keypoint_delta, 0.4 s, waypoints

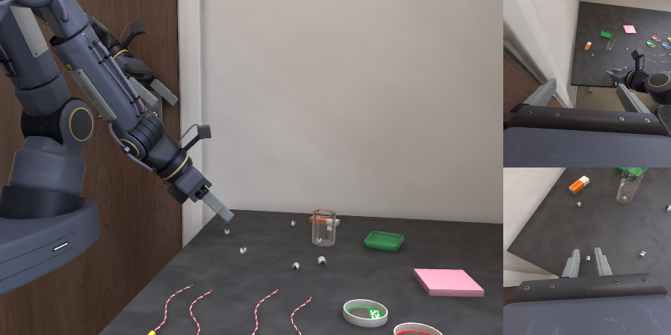R -54 246 906, 67 72 20, 29 -1 -96, 26. L -200 29 1066, 75 64 -17, -21 -2 -98, 110. Camera 291, 0 17 99, 100 -1 0

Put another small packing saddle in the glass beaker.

R506529503501500500500501500 L500500500500500500500500500
